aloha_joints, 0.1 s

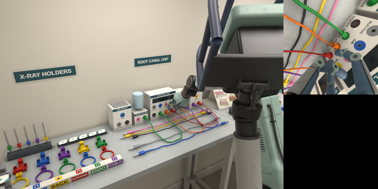R joints 11 4 93 21 34 -30, 621 -61 67, 61 6 -79, 79 9 61, 31, tips 0 29 103, 18 10 146, -18 11 146. Torso joints 20. Base. Camera -197 583 553, 83 -44 -36, -47 -88 -2
[0.186, 0.073, 1.625, 0.371, 0.594, -0.519, 0.22, 0.000, 0.029, 0.103, 0.018, 0.010, 0.146, -0.018, 0.011, 0.146, 0.020, 0.000, 0.000, 0.000]

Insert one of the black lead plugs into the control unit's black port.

[0.174, 0.040, 1.637, 0.508, 0.683, -0.770, 0.22, 0.000, 0.029, 0.102, 0.018, 0.010, 0.146, -0.018, 0.011, 0.146, 0.020, 0.000, 0.000, 0.000]
